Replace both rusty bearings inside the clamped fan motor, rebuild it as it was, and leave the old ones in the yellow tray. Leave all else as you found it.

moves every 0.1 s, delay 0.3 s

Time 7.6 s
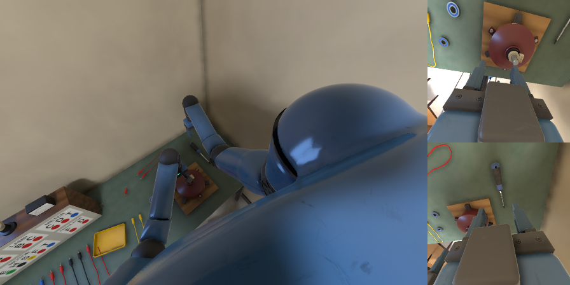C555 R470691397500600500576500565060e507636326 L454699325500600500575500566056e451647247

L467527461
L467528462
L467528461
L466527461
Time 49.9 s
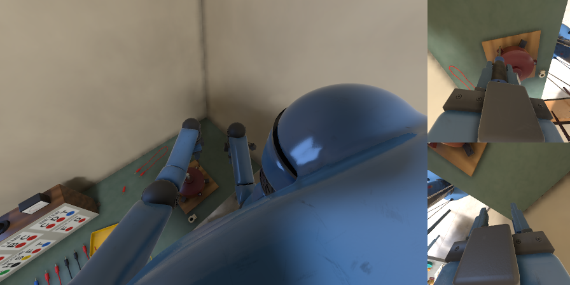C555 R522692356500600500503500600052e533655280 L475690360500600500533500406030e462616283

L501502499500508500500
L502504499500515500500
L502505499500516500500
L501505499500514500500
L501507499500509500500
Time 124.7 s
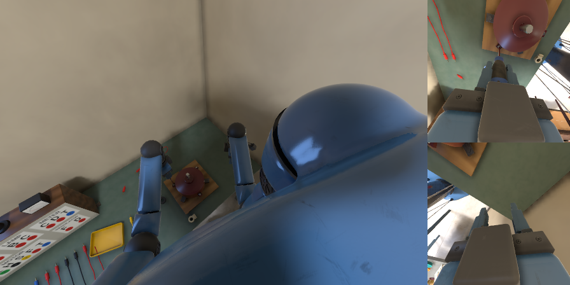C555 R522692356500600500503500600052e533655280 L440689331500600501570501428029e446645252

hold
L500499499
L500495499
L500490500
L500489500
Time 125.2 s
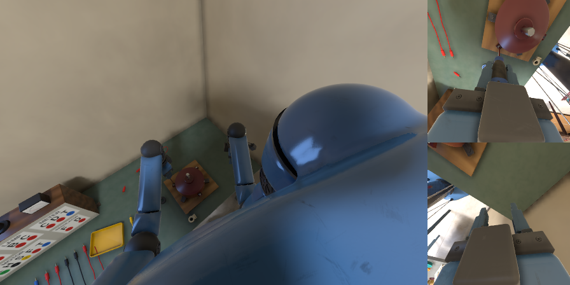C555 R522692356500600500503500600052e533655280 L440689331500600500574500432029e446644252

L500493500
hold
L500499500
L500499500
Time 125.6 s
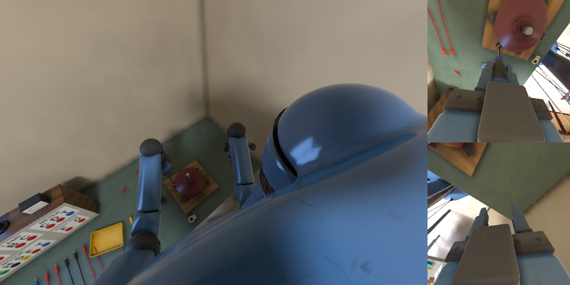C555 R522692355500600500503500600052e533655279 L441686330500600500574500432029e446644252

L500500500500499500500
L500504500500494500500
L500509500500490500500
L500510500500492500500
L500508500
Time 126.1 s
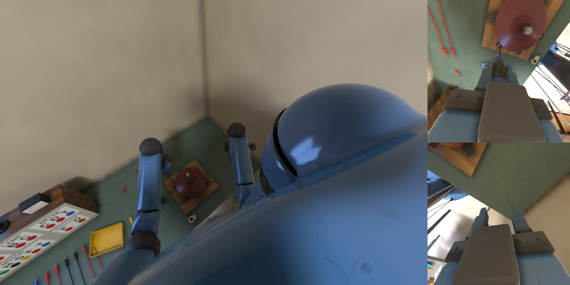C555 R522692356500600500503500600052e533655279 L441685330500600500575500434029e446644252

L500504500
hold
hold
L501501499501475500500
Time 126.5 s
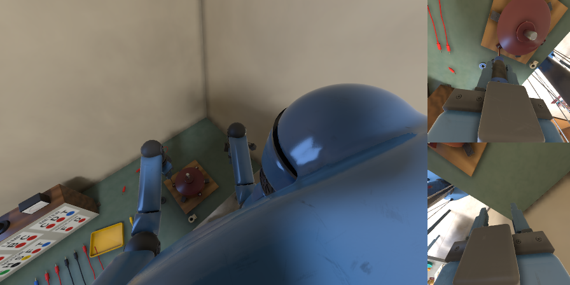C555 R522692356500600500503500600052e533655279 L440689330500600500581500441029e446644252

L501501499500450500500
L501501500500442499500
L501501500500441499500
L501501500500440499500
L501501500500440499500
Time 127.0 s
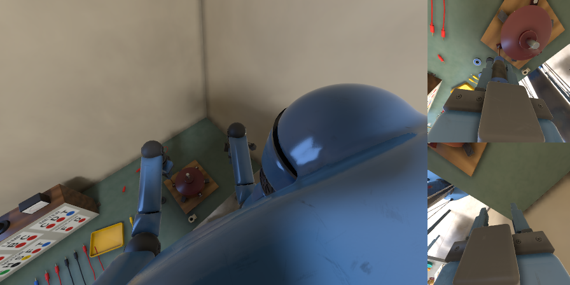C555 R522692356500600500503500600052e533655280 L441689330500600500596500474029e446645252

L501501500500441499500
L502501501500441500500
L502501501500441500500
L501501501500441499500
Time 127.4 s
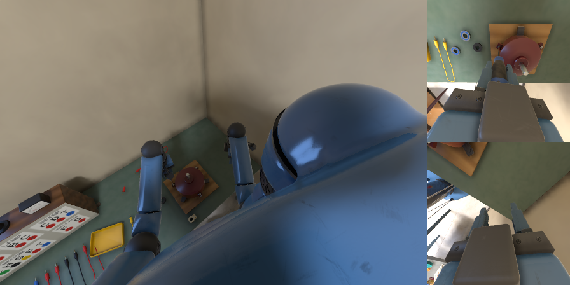C555 R522692356500600500503500600052e533655280 L441689330500600500580500559029e446644252

L500501501501441499500
L500501501501441499500
L500501501500440499500
L500500501500444500500
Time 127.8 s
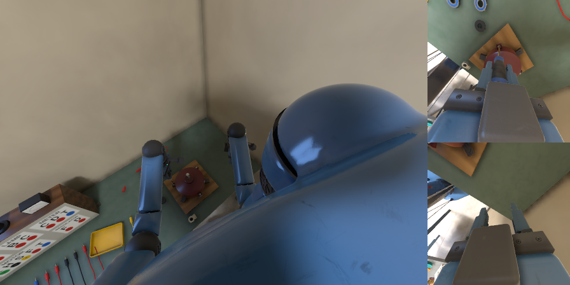C555 R522692356500600500503500600052e533655280 L441689331500600500504500600029e446644252

L501497501500466500500
L501494500500492500500
L501494500500523500500
L501497499501547500500
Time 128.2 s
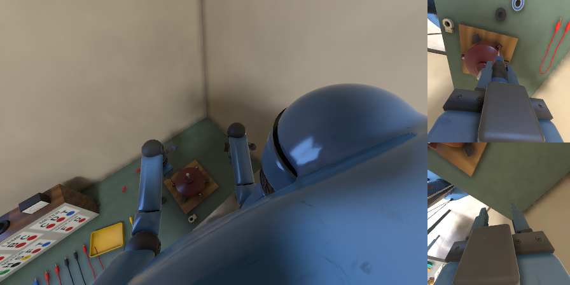C555 R522692356500600500503500600052e533655280 L441689331500600500426500567029e446644252

L500499499501557500500
L500499499500559500500
L500499499500559500500
L500500499500559500500
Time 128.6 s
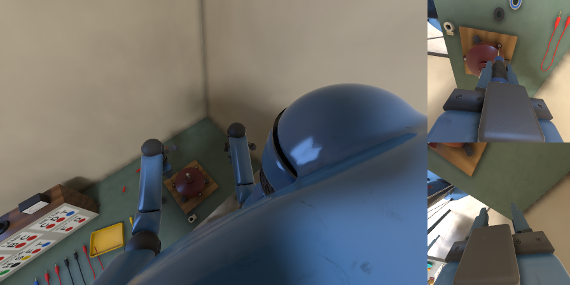C555 R522692356500600500503500600052e533655279 L442687331500600501446500584029e447644252

L499500499500559501500
L499499499500560501500
L499499499500560500500
L499500499500559500500
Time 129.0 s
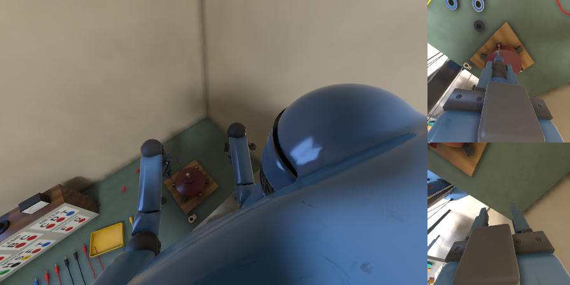C555 R522692356500600500503500600052e533655279 L442687330501600501531499595029e446644252

L499500499500559500500
L499500500500559501500
L499499500501559501500
L499500500501556500500
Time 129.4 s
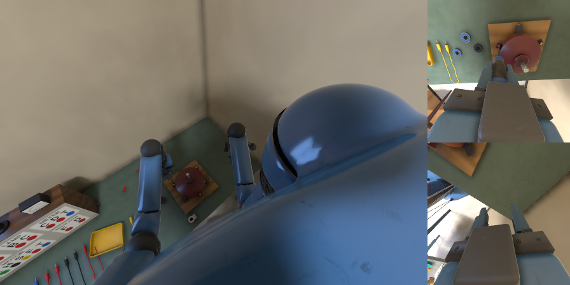C555 R522692356500600500503500600052e533655280 L441687330501600500594499534029e446644252

L499503500500540500500
L500506500500522500500
L500505500500509500500
hold
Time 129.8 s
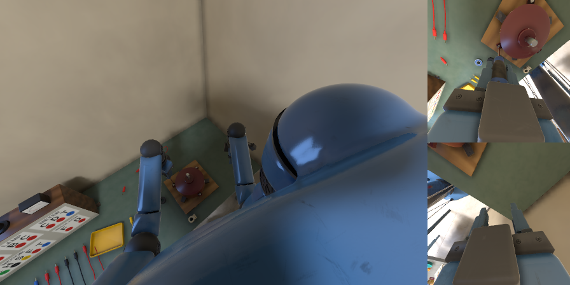C555 R522692356500600500503500600052e533655279 L441687330500600501587500450029e446644251

hold
L500501500500475500500
L501501500500450500500
L501501500500441500500
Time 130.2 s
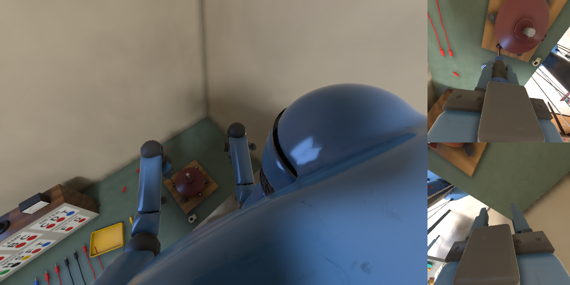C555 R522692356500600500503500600052e533655280 L440689330500600501574500433029e446644252

L501501500500440500500
L500501500500439499500
L500501500500439499500
L501501500500440499500
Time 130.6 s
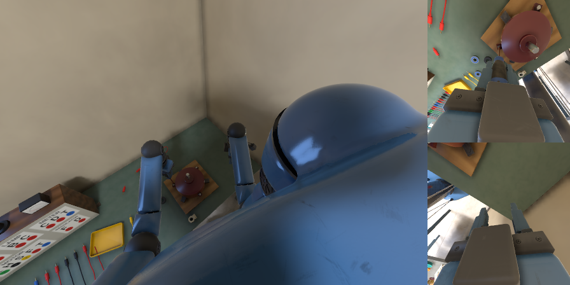C555 R522692356500600500503500600052e533655280 L441689330500600501599500485029e446644252

L501501500500440500500
L501501500500440500500
L501501500500439499500
L500501500500439499500
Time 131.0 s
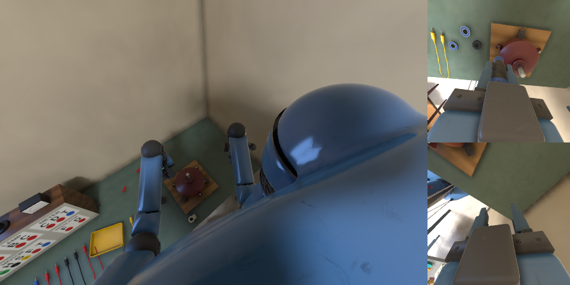C555 R522692356500600500503500600052e533655280 L441689330500600500573500568029e446644252

L500501501500440499500
L500501501500440500500
L501500500500444500500
L500497500500464500500
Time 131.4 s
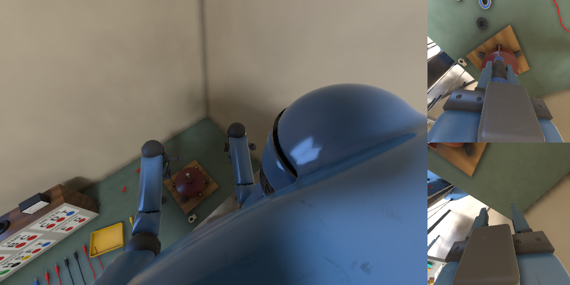C555 R522692356500600500503500600052e533655280 L441689331500600500492500600029e446644252

L500494500500491500500
L501494500500523500500
L502497500501547500500
L501499499501557500500
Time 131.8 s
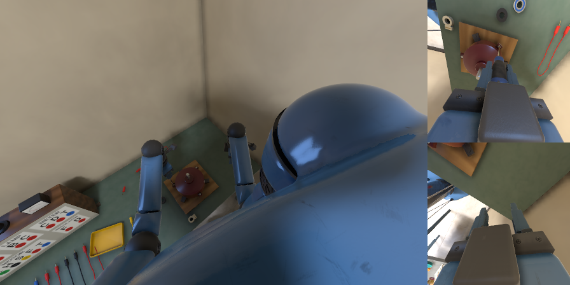C555 R522692355500600500503500600052e533655279 L441689331500600500427500568029e446644252

L500499499500559500500
L500500499500559500500
L500500499500559500500
L499500499500559501500
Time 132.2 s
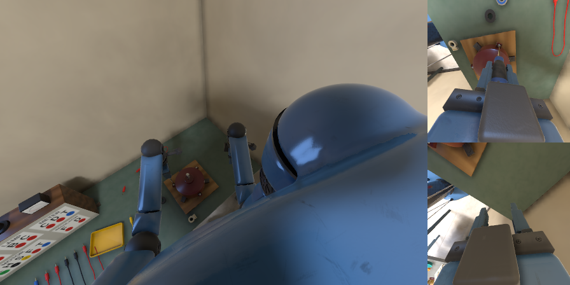C555 R522692356500600500503500600052e533655280 L441687331500600501475499597029e446644252

L499499499500559501500
L499499499500559500500
L499499499500559500500
L499500500500559500500
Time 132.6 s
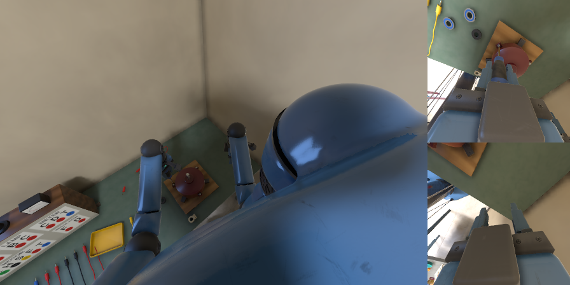C555 R522692356500600500503500600052e533655279 L441687330500600501560499580029e446644252

L499500500500559501500
L499499500501560501500
L499500500501557500500
L499504500500540500500
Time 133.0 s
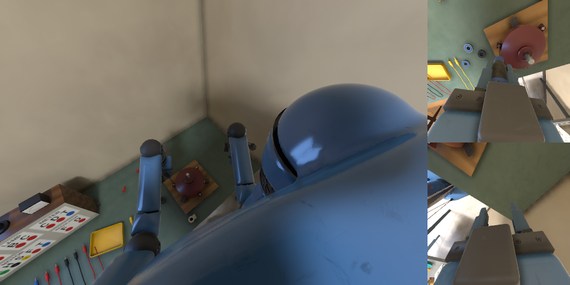C555 R522692356500600500503500600052e533655280 L441687330501600500600499503029e446644252

L500506500500521500500
L500504500500509500500
hold
L500501500
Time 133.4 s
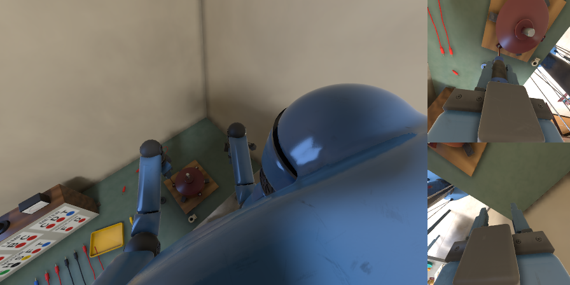C555 R522692356500600500503500600052e533655279 L440688330500600501573500432029e446644252

hold
L500501500500496500500
L500501500500475500500
L501501499500452500500
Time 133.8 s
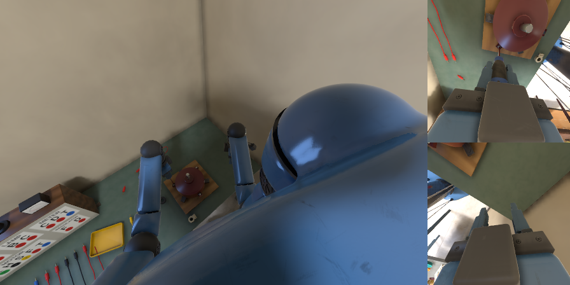C555 R522692356500600500503500600052e533655280 L440689330500600501567500426029e446644252

L501501499500442500500
L501501500500441500500
L501501500500440499500
L501501500500440499500
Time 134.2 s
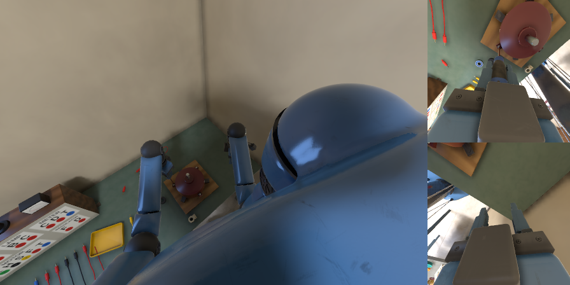C555 R522692356500600500503500600052e533655280 L441689330500600501594500465029e446644252

L501501500500440499500
L501501500500439500500
L501501500500439500500
L501501501500440499500
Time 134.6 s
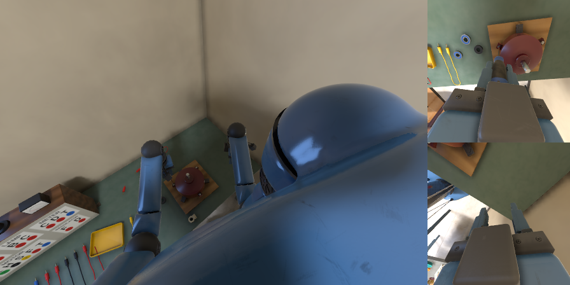C555 R522692356500600500503500600052e533655280 L441689330500600500586500551029e446645252

L500501501500440499500
L500501501500440500500
L500501501500440500500
L500500501500444500500
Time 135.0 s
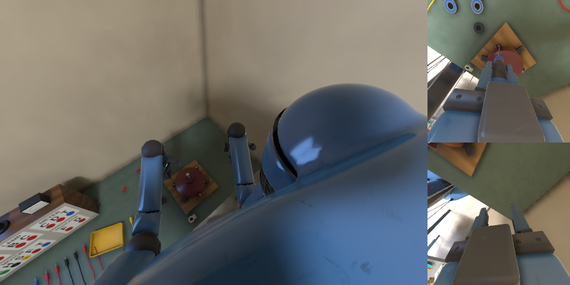C555 R522692356500600500503500600052e533655280 L441689331500600500514500599029e446644252

L500497500501464500500
L500494500501491500500
L501494500500523500500
L501497499500547500500
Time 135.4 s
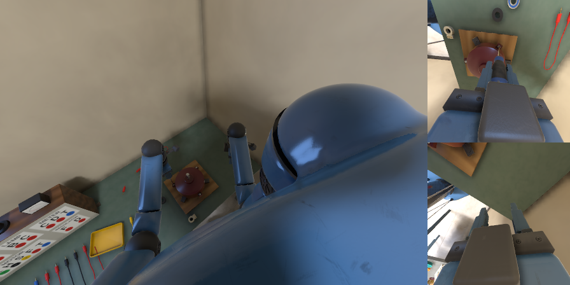C555 R522692356500600500503500600052e533655279 L441689331500600500436500577029e446644252

L501499499500557500500
L500500499500559500500
L499500499500559500500
L499500499500559500500
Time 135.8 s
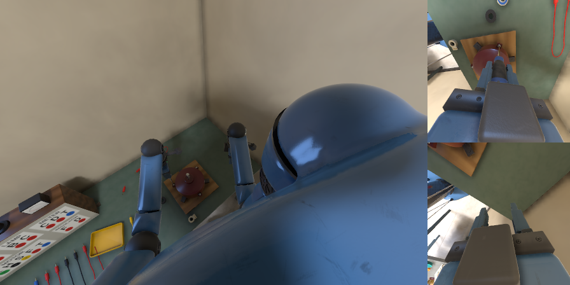C555 R522692356500600500503500600052e533655280 L441687331500600501474500597029e446644252

L499499499500560501500
L499499499501560501500
L499499499500559500500
L499500499500559500500
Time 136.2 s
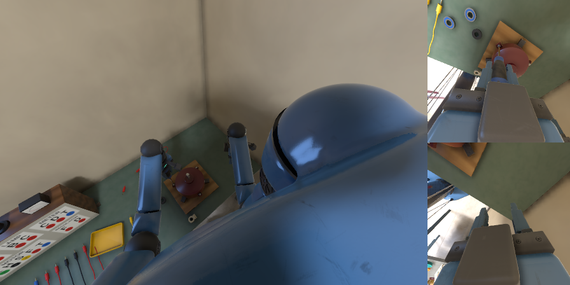C555 R522692356500600500503500600052e533655279 L441687330501600500559500581029e446644252

L499500500500559500500
L499500500500559500500
L499499501500559501500
L499500501501556501500
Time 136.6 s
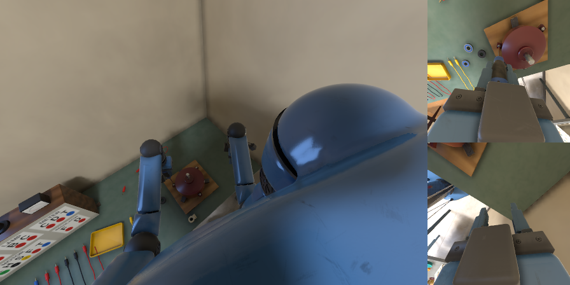C555 R522692356500600500503500600052e533655280 L441687330500600501600500504029e446644252

L500503500500540500500
L500506499500522500500
L500504500500510500500
hold
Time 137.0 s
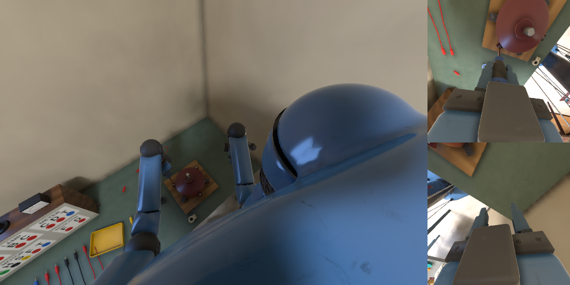C555 R522692356500600500503500600052e533655279 L440687330500600501570500428029e446644252

hold
L500501499500475500500
L501501499500450500500
L501501499500440500500
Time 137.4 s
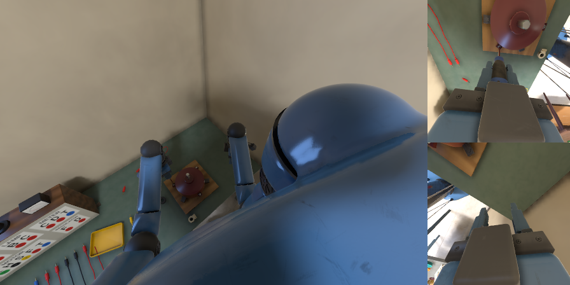C555 R522692356500600500503500600052e533655280 L440689331500600500559500419029e446644252

L501501499500440500500
L501501499500440499500
L501501500500440499500
L502501500500440500500
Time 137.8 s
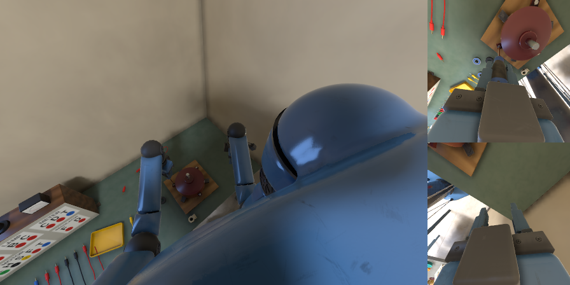C555 R522692356500600500503500600052e533655280 L441689330500600500597500477029e446644252

L502501500500440500500
L501501501500440499500
L501501501500439499500
L501501501500439500500
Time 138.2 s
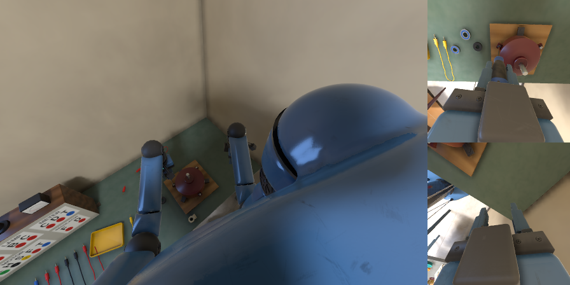C555 R522692356500600500503500600052e533655280 L441689330500600500579500561029e447645252

L501501501500440500500
L500501501500440499500
L500500501501444499500
L500497501500465500500
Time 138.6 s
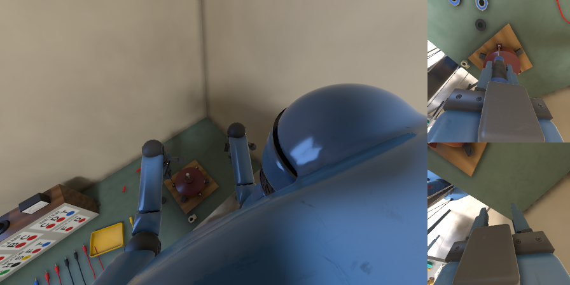C555 R522692356500600500503500600052e533655280 L441689331500600500501500600029e447644252

L501494500500491500500
L500494500500523500500
L500497499501547500500
L500499498501557500500
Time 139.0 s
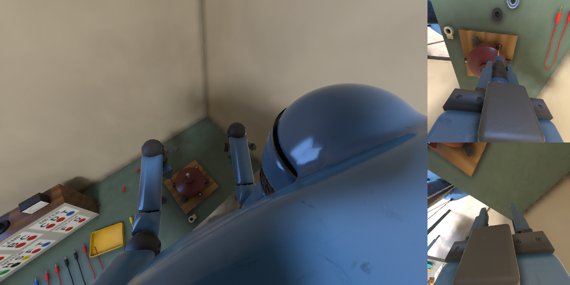C555 R522692356500600500503500600052e533655279 L441688331500600500441500581029e447644252

L500500498500559500500
L499500499500559501500
L499499499500559501500
L500499499500559500500
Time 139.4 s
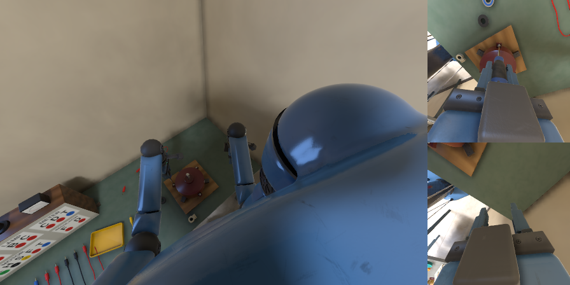C555 R522692356500600500503500600052e533655280 L441687330501600501506499600029e446644252

L500500499500559500500
L499500500500559501500
L498500500500559501500
L499499500500560500500
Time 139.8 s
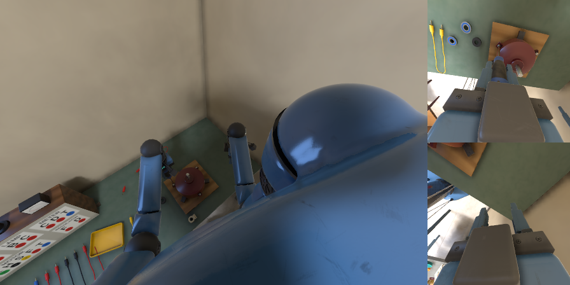C555 R522692356500600500503500600052e533655279 L441687330501600501582499557029e446644252

L499499500500560500500
L499499500500559500500
L499500501500556500500
L500503501501540500500
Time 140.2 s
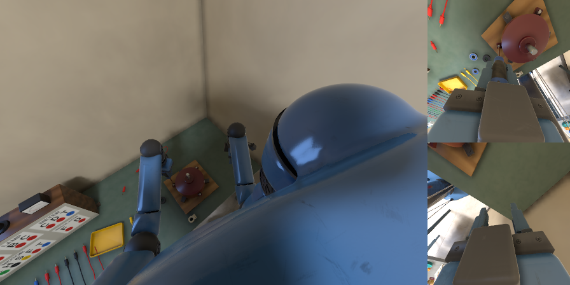C555 R522692356500600500503500600052e533655279 L441687330500600500596500471029e446644252

L500506500501522500500
L500505499500509501500
hold
L499501500500500500500
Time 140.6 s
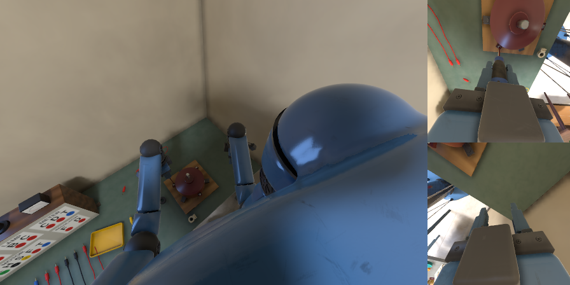C555 R522692356500600500503500600052e533655279 L440688330501600501555500417029e446644252

L499501500
hold
L500501500500496501500
L500501500500475501500
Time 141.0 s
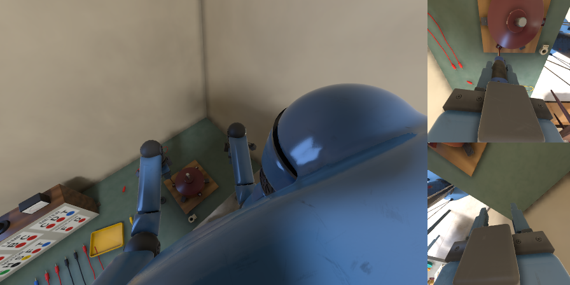C555 R522692356500600500503500600052e533655280 L440689331501600501551500414029e446644252

L500501499500452500500
L500501499500442500500
L500501500500440500500
L501501500500439500500
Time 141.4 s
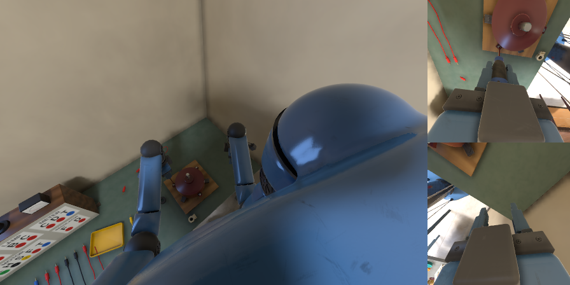C555 R522692356500600500503500600052e533655280 L440689331500600501571500429029e446644252

L501501500500439500500
L500501500500440500500
L500501500500440499500
L500501500500440499500
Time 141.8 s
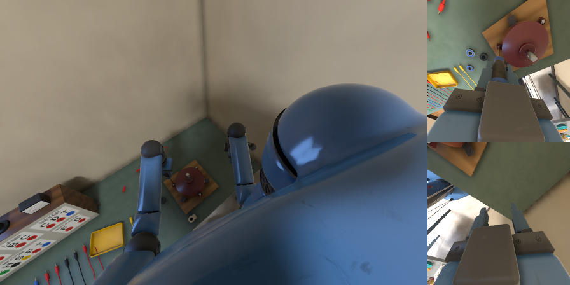C555 R522692356500600500503500600052e533655280 L441689330500600501599500511029e446644252

L501501500500439500500
L501501500500439500500
L500501500500440500500
L500501500500440500500
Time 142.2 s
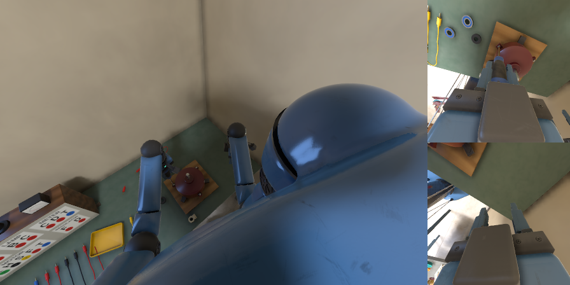C555 R522692356500600500503500600052e533655280 L441688330500600500554499584029e446644252

L500500501500443500500
L500497500500464500500
L500494500500491500500
L501494500500523500500
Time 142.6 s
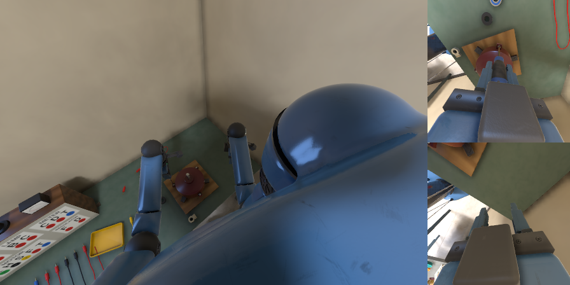C555 R522692356500600500503500600052e533655280 L441688331500600500468500595029e446644252

L501497500500547500500
L501499499500557500500
L500499498500559500500
L500500499501559500500
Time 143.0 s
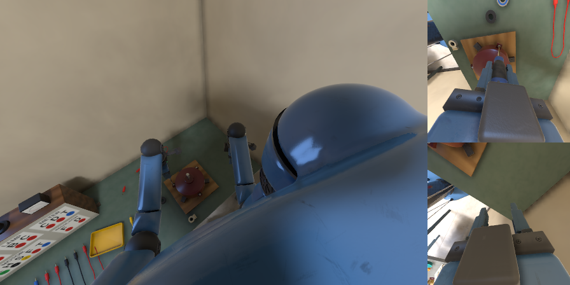C555 R522692355500600500503500600052e533655279 L441687331500600500473500596029e446644252

L499500499500559500500
L499500499500559500500
L499499499500560500500
L499499499500560501500
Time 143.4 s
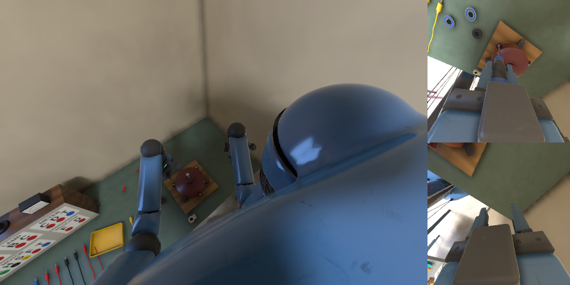C555 R522692356500600500503500600052e533655279 L441687330500600501557499582029e446644252

L499500500500559501500
L499500500500559500500
L499499501500559500500
L499499501501559500500
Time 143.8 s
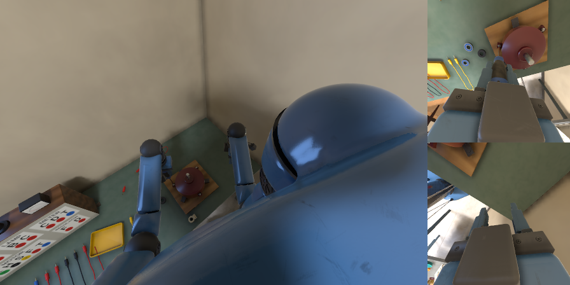C555 R522692356500600500503500600052e533655279 L441687330500600500600500506029e446644252

L499500501501556500500
L499504500500540500500
L500506500500522501500
L500504500500509500500
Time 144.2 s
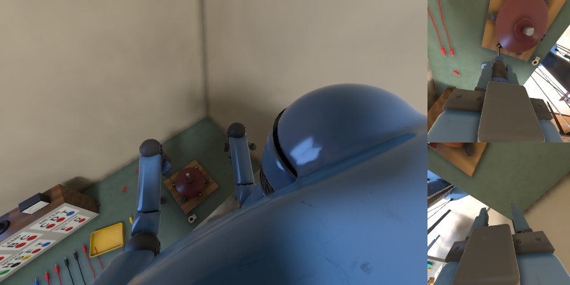C555 R522692356500600500503500600052e533655279 L440687330500600501567500426029e446644252

L500501500500503500500
hold
hold
L501501499500475500500
